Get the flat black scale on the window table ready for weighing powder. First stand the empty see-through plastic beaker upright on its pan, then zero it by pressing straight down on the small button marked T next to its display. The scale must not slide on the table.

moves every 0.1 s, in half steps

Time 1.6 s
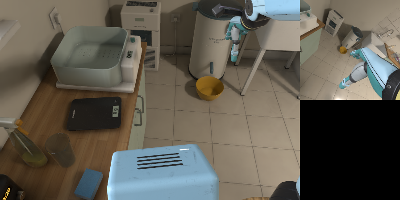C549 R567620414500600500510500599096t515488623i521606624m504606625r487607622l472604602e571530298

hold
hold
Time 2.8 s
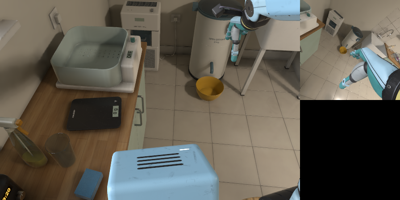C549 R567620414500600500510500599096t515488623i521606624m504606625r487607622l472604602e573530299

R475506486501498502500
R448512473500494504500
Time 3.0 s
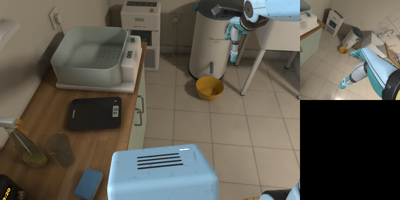C549 R566621413500600500510500599096t515488623i521606624m504606625r487607622l472604602e574530298

R419520462498490505500
R399524454499488507500
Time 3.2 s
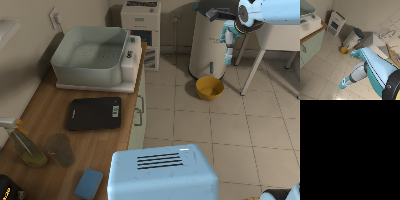C549 R560622411498600500508500600096t515488623i521606624m504606625r487607622l472604602e574530297

R387530449499488507500
R383532446497486508500
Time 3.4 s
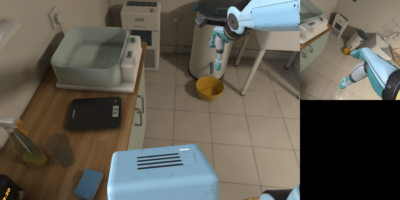C549 R553624408497600500505501600096t515488623i521606624m504606625r487607622l472604602e573530296

R378532444498486510500
R377532443497484511500
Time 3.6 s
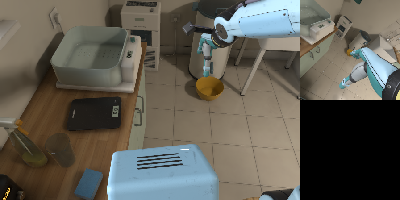C549 R540627402494600499500501600096t515488623i521606624m504606625r487607622l472604602e572530295

R377532443497484511500
R378534444498482513500
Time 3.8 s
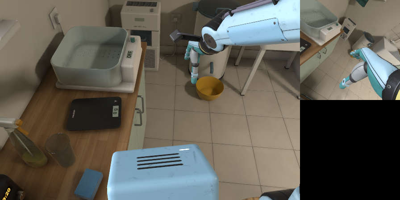C549 R532630399492600498496502600096t515488623i521606624m504606625r487607622l472604602e571530295

R377534443499482512500
R377534443499482512500
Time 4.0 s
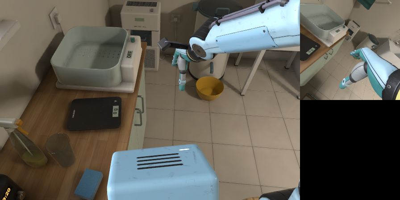C549 R522632394489599497491502600096t515488623i521606624m504606625r487607622l472604602e570530297

R377532443498482513500
R377534443497482511500
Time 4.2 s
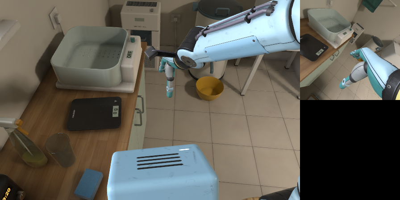C549 R509636388485599496485502599096t515488623i521606624m504606625r487607622l472604602e568531299

R377534443497482511500
R377534443498482513500
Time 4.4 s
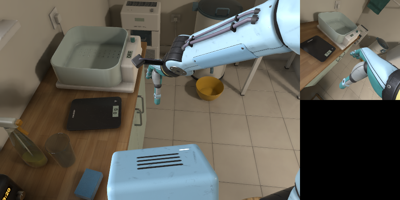C549 R501638385483598494481503598096t515488623i521606624m504606625r487607622l472604602e566531302

R378534444498484513500
R378534444498484513500e450514538
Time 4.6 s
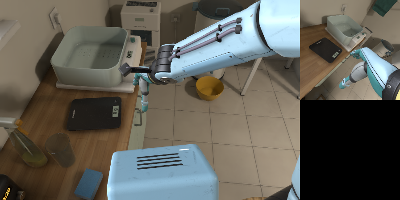C549 R488642379479598492475503597096t515488623i521606624m504606625r487607622l472604602e562532305

R378532444499484512500
R378532444499484512500
